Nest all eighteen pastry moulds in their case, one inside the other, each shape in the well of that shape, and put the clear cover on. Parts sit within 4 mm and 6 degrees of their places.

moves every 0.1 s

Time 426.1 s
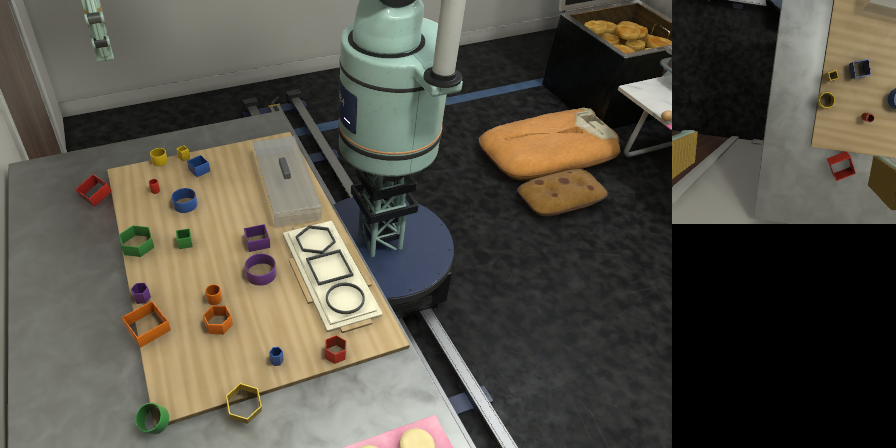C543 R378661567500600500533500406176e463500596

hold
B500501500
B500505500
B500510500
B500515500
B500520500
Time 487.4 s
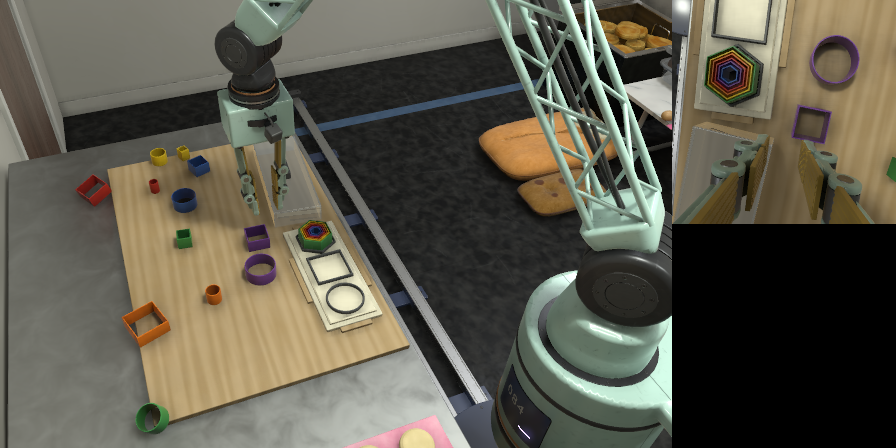C543 R464708493502600499406501466036e533537454

R448502523
R448501524
R448501524
R448501523
R448502523
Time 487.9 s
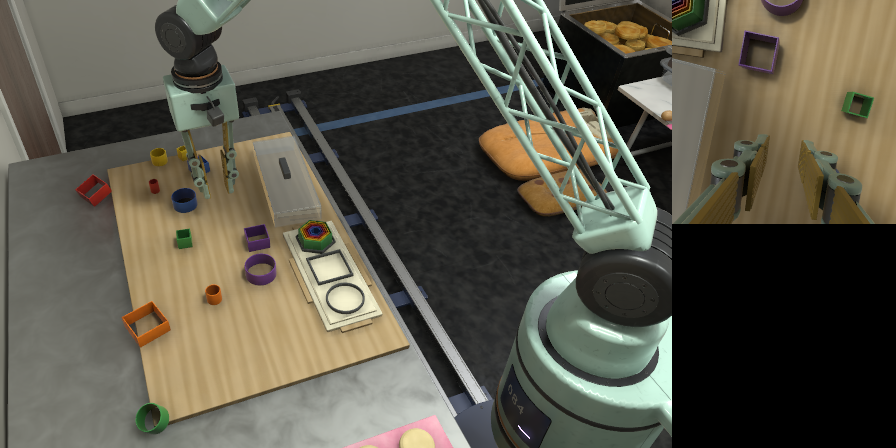C543 R438708505502600499406502466036e518551462

R449502523
R448502524
R448502523
R451503522
R458504519
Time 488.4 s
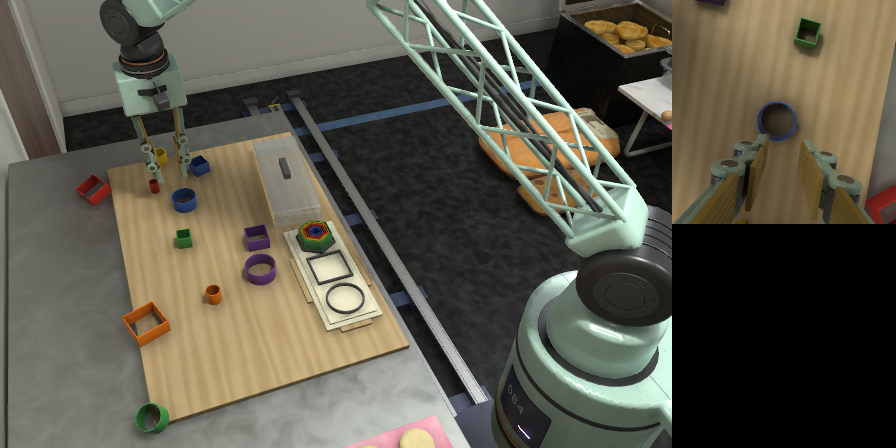C543 R412709518502600499406502466036e502568470

R465505516
R476506511
R487506506
R495504503
hold
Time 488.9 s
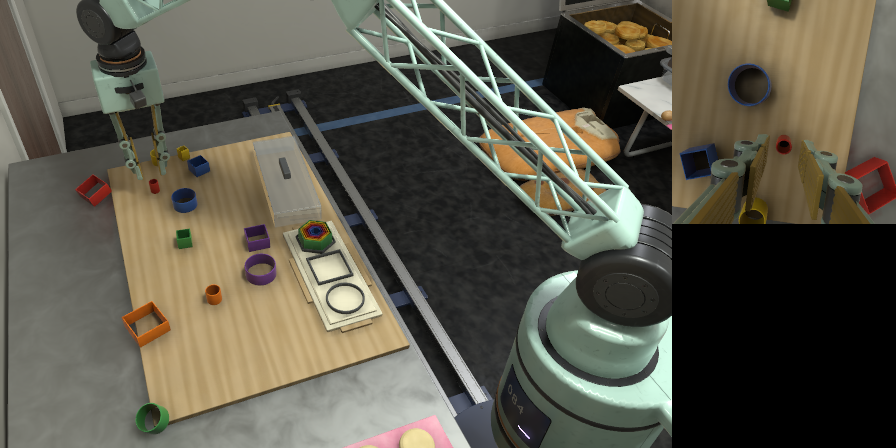C543 R402711523501600499406501466036e495578473

hold
R500501500
R500506500
R500513500
R500519500
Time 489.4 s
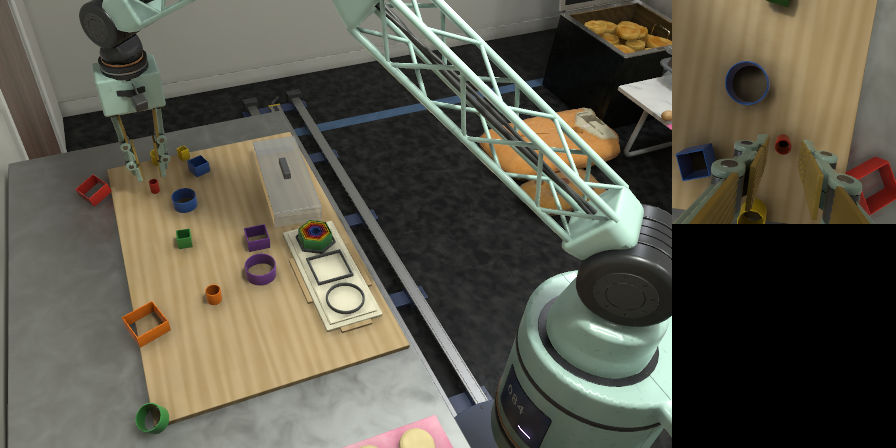C543 R402713524500600500406500466036e495578473

R500522500
R500518500
R500511500
R500504500
hold
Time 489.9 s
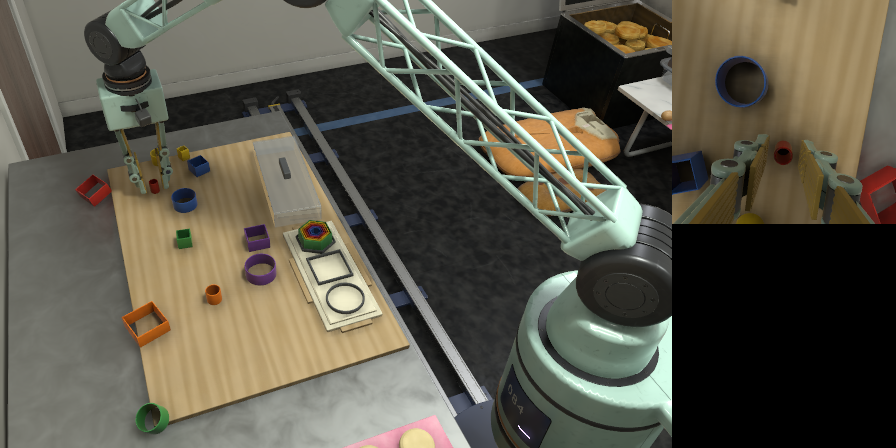C543 R402721524500600500406500466036e493581474

hold
R500500500501500500476
hold
R500500500
hold
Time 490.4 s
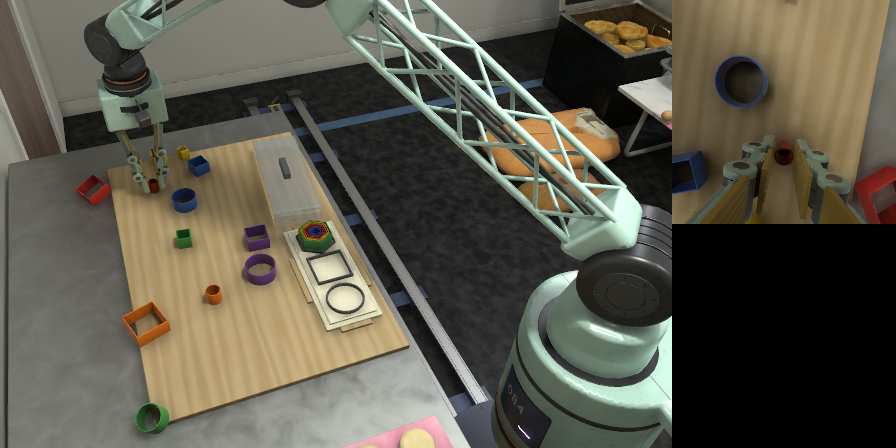C543 R402721524500600500406500466020e493581474

hold
hold
hold
R500500500500500500490
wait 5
R500491500
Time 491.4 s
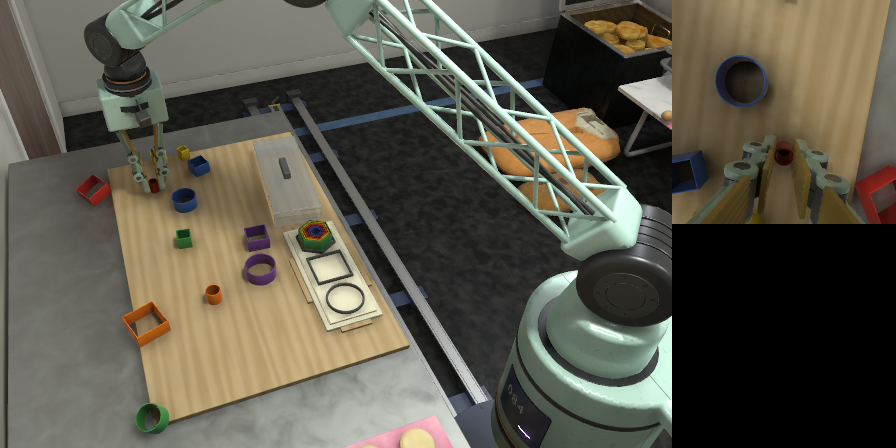C543 R402721524500600500406500466019e493581474

R502481499
R510469493
R521466485
R533473475
R540487469
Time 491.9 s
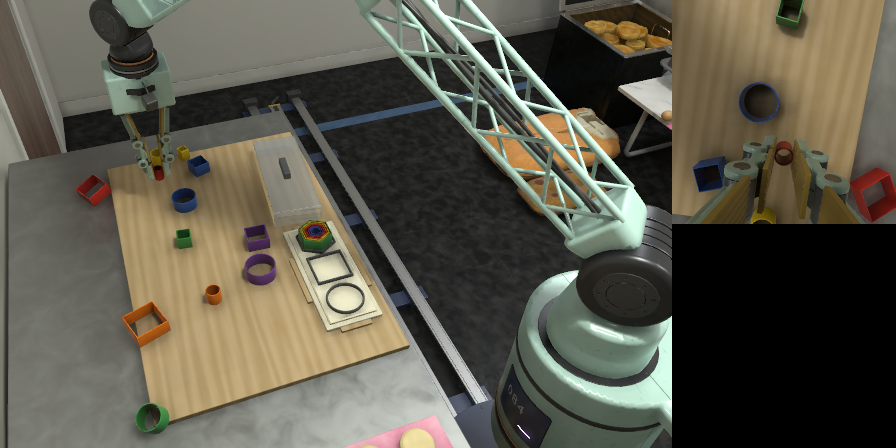C543 R409708518499600501406499466019e502567468

R544498466
R545500466
R545500467498500498500
R545500467
R546500466
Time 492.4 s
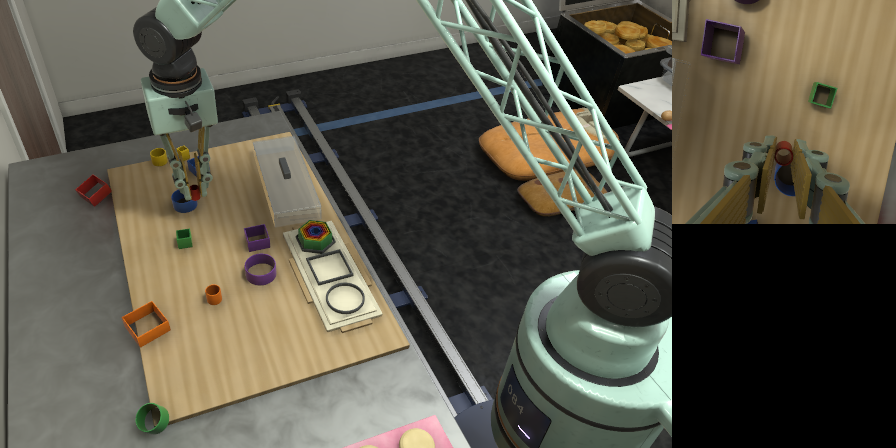C543 R430707501498600502406499467019e517549457

R545500466
R545500466
R545499466
R545500467
R545500467
